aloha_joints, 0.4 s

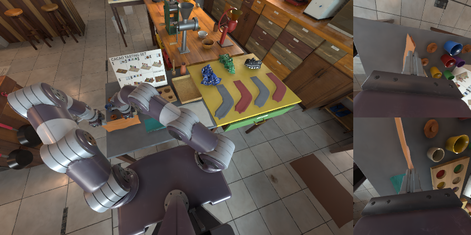R joints -41 66 -3 69 -9 40 137, 492 159 131, 15 0 -99, 99 0 15, 2. L joints 21 46 11 95 10 20 -121, 491 345 131, 15 0 -99, 99 -1 15, 2. Torso joints 827. Base. Camera 7 -17 845, 47 -15 -87, -30 -96 0
[0.375, 0.811, 0.186, 1.658, 0.172, 0.348, -2.110, 0.02, -0.718, 1.158, -0.045, 1.208, -0.149, 0.706, 2.396, 0.02, 0.827, 0.000, 0.000, 0.000]

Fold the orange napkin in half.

[0.367, 0.822, 0.180, 1.620, 0.224, 0.338, -2.150, 0.00, -0.707, 1.179, -0.055, 1.163, -0.196, 0.706, 2.417, 0.00, 0.827, 0.000, 0.000, 0.000]
